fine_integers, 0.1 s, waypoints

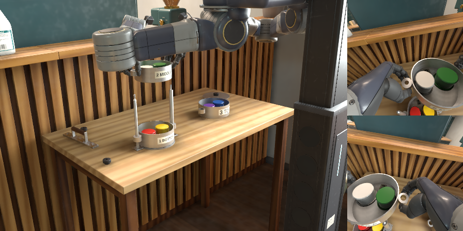R 516 12 275, 8 47 -88, 98 -18 -1, 22, tips 15 29 124, 24 66 125, 6 65 124, -10 43 56, -22 42 51. L 517 193 276, 8 -46 -89, -99 -17 0, 23, tips 15 -28 124, 24 -66 125, 6 -66 125, -10 -43 56, -22 -41 51. Base. Camera -541 971 579, 69 -63 -34, -68 -73 -2
51593,1179,27454,-21270,-17732,-5316,2225,1453,2851,12384,2432,6628,12520,577,6526,12418,-1005,4323,5582,-2185,4172,5097,51651,19257,27633,21262,-17944,5217,2286,1535,-2799,12415,2412,-6607,12528,623,-6563,12476,-1002,-4312,5586,-2189,-4144,5072,0,0,0

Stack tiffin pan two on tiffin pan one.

47425,5248,26524,-21072,-17997,-5251,678,1600,5143,11588,2208,5402,12131,563,5634,12116,-997,4283,5578,-2149,4170,5094,48093,22633,27581,21449,-17795,5296,690,1721,-4972,11706,2222,-5371,12145,599,-5671,12162,-1017,-4218,5585,-2143,-4123,5106,2,-8,-1
